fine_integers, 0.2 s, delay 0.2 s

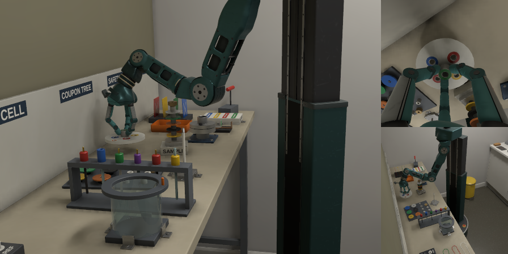R 424 -274 76, 1 0 -100, -100 -8 -1, 21, tips 0 -18 151, 17 10 151, -16 9 151. Base. Camera 556 1211 423, -23 -95 -23, -97 25 -3
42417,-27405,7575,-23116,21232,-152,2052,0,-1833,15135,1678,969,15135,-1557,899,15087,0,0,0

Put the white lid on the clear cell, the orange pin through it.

44013,-25165,18254,-25547,16999,-3915,546,0,84,14111,-926,-534,13431,845,-502,13492,-5,0,-1
